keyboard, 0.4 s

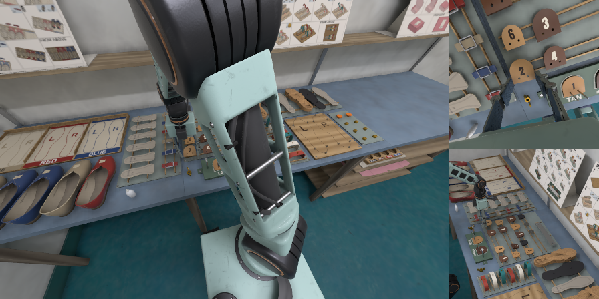R -155 507 413, 0 100 1, 98 0 18, 56. Base. Camera 552, 0 77 64, 100 0 0

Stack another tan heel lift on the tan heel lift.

> d59 r46 s26 q1 x10
